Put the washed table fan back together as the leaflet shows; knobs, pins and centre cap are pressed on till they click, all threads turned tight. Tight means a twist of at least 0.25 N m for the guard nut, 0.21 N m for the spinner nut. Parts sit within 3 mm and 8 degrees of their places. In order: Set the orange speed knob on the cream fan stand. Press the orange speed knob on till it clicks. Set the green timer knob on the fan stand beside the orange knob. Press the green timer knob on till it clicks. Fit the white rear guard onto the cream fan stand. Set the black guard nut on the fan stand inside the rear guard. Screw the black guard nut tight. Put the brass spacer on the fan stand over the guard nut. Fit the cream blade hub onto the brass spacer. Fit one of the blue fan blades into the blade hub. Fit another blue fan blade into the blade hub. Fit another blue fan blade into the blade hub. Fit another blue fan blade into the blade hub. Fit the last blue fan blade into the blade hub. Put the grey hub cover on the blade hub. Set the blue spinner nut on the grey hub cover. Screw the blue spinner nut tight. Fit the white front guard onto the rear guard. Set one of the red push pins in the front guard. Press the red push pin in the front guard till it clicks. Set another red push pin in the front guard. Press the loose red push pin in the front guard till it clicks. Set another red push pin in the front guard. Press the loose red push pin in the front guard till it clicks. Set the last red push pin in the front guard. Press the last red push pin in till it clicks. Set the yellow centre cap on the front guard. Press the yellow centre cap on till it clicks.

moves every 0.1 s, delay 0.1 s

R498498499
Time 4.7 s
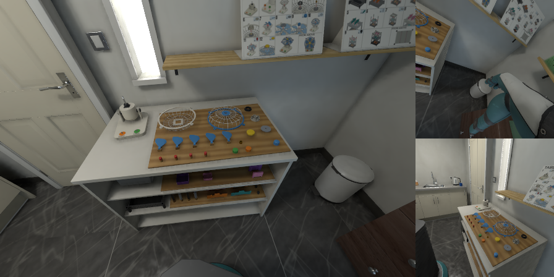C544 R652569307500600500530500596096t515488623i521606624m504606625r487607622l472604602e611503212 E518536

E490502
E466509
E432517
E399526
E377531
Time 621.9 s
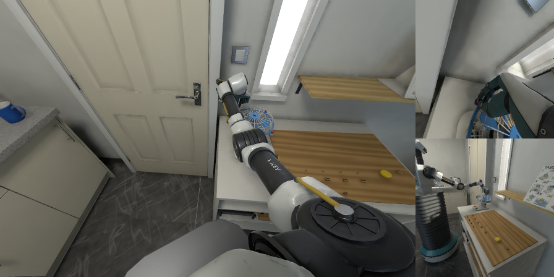C549 R546630427500600500548500588000t515540623i524552625m507552624r490541561l478540556e538594325 E474547

Rt501505498i499495498m499498499l501500499
Rt501506498r500501499
Rt501507498i499495499m500497499
Rt501508497i498494498r500501498l500500499
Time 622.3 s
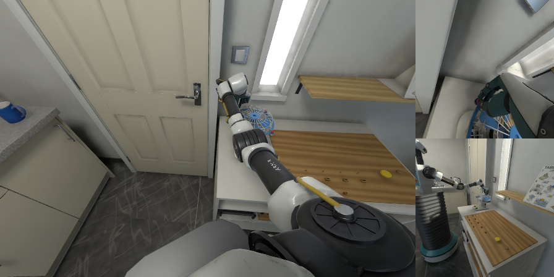C549 R546630427500600500548500588000t515541623i524551625m506551623r490541561l479540555e538594326 E474547

Rt501509497m500497499l500500498
Rt501510496i498494497m500497498
R500502498t502511496i498493497m500496498r499500498
R500505498t502513495r499501498l500501498
R500506497t502512495r500501498
Rr500501498
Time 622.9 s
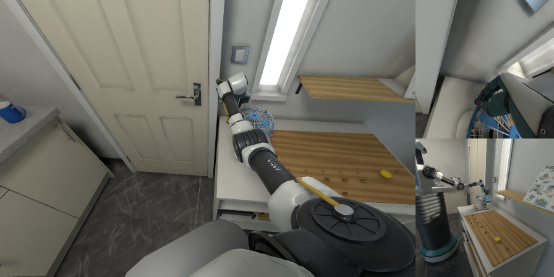C548 R547630428500600500548500588000t515541623i523550625m506550623r490542558l478541552e538594326 E474547

R500506498t501511496i499494498
Rt501510496m499497498l500500499
hold
Ri498495498
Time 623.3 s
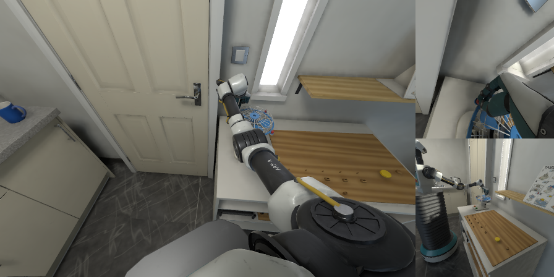C548 R547631428500600501548499588000t515541623i524549625m506550623r490543556l478541551e538594326 E474547

R501506498m500498499
R501506499
R502508499t502510497
R501510498
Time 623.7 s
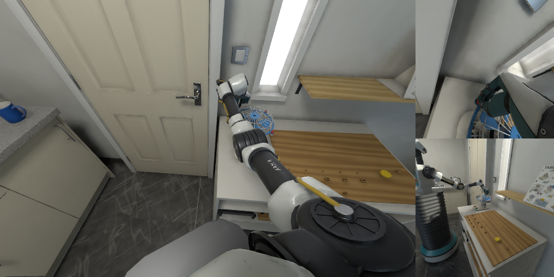C548 R547631428500600501548499588000t515541623i523549625m506550623r490543556l478541551e538593326 E474547

hold
hold
hold
R500512498
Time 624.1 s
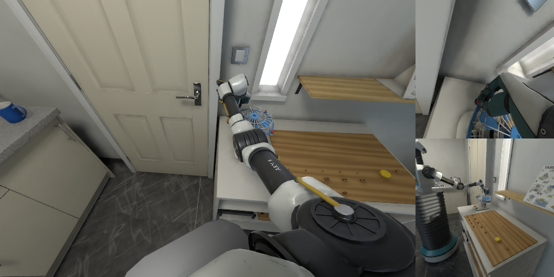C548 R547631428500600501548499588000t515541623i523549625m506550623r490543556l478541551e539594327 E474547

R501514499
hold
hold
R500511498
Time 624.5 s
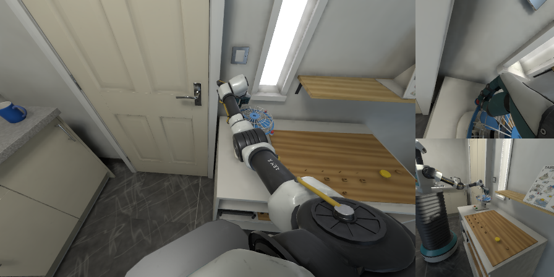C548 R547632429500600501548499588000t515542623i523550625m506550623r490543556l478541551e539593327 E474547

hold
hold
R500506498
R500502498
R500498498
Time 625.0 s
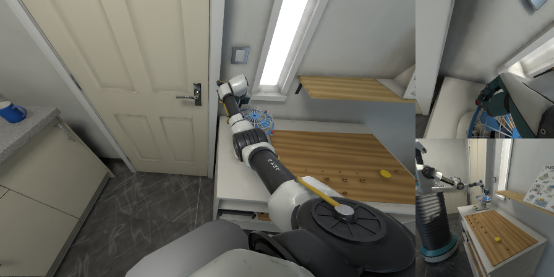C548 R547632429500600501548499588000t515542623i523550625m506550623r490543556l478541551e539593327 E474547

R500493498t502508497i499495498m500498499
R499487498t501503498i500500499m500503500r500499502l500499501
R499481498t500492500i501510500m500511501r500497504l501498506
R498478497t500485502i501516501m500516502r500498508l501498505
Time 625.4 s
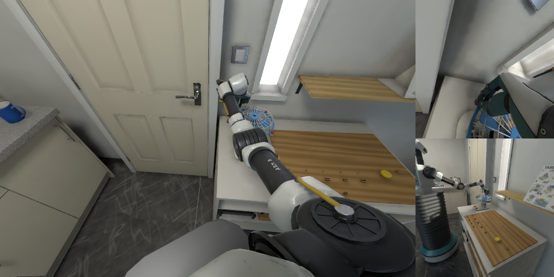C549 R547630427500600500548500588000t515542623i524550625m506551623r490543557l478541551e538593326 E474547

R498481497t500485502i501515501r500499507
R499487498i499509500l500500502
Rr500500502
Rr500500502l500500502
